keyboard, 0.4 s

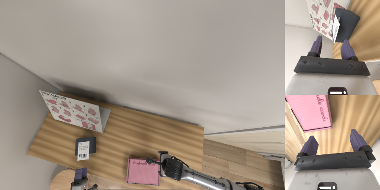R 113 797 -116, -17 99 1, 5 0 100, 94. L -391 883 -175, -10 7 99, 0 100 -7, 55. Base. Head 0 69. Camera 978, 0 93 36, 100 0 0

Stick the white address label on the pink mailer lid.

L> a2 f15 w11 i3
